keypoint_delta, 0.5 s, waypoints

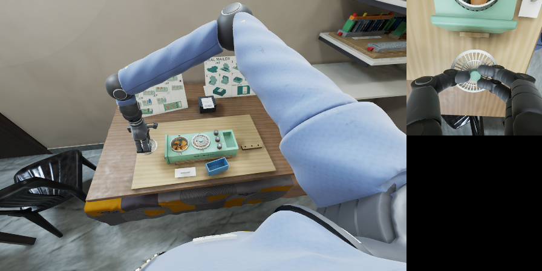R -296 669 490, -1 100 0, 12 0 -99, 13, tips 0 -19 158, 15 16 160, -15 17 160. Base. Head -18 50. Camera 1583, 0 77 64, 100 0 0

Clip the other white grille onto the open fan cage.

R596482518503499485500499511t500505498i500495498m500494497 B500500500 E499500
